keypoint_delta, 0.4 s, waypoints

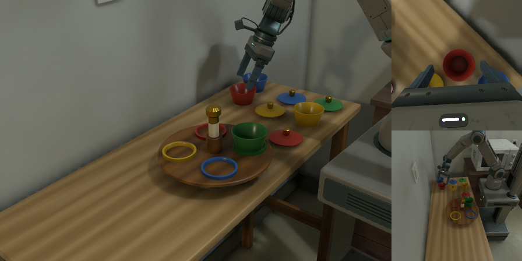R 129 495 1214, -41 91 -6, -14 0 99, 102. Camera 574, -2 48 88, 100 5 0

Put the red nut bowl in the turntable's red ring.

R501502505498500501500499501
